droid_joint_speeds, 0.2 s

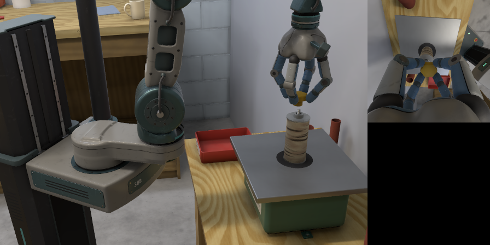R joints -12 -19 1 97 -2 82 -137, 501 213 337, 0 1 -100, -99 16 0, 35, tips 0 -27 157, 27 0 157, 0 27 157, -27 0 157. Torso joints 570. Base. Camera 675 -702 712, -42 79 -44, 89 45 -4

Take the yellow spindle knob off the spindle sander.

[0.10, 0.28, -0.38, 0.36, -0.01, 0.01, 0.29, 0.88, 0.000, 0.000, 0.000, 0.000, 0.000, 0.000, -0.003, -0.005, -0.002, 0.000, 0.000, 0.000, -0.001, 0.000, 0.000, 0.00]
